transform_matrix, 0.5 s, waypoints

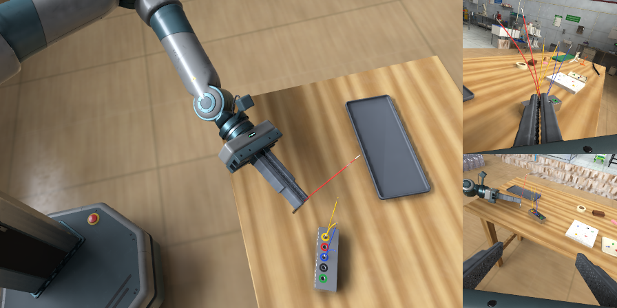R 561 -21 294, 33 75 -57, 91 -41 -1, 128. L 627 463 99, 94 -29 -20, -19 -90 38, 4. Camera 703 231 748, -33 34 -88, 83 55 -10
right matrix: 0.243 0.913 0.328 0.561 0.518 -0.408 0.752 -0.021 0.820 -0.013 -0.572 0.294; gripper: 0.128
left matrix: 0.292 -0.195 0.936 0.627 0.321 -0.902 -0.288 0.463 0.901 0.385 -0.201 0.099; gripper: 0.004

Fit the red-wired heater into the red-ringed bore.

right matrix: 0.242 0.913 0.328 0.561 0.516 -0.407 0.753 -0.021 0.821 -0.013 -0.570 0.293
left matrix: 0.041 0.256 0.966 0.676 0.084 -0.964 0.252 0.422 0.996 0.071 -0.061 0.092; gripper: 0.000
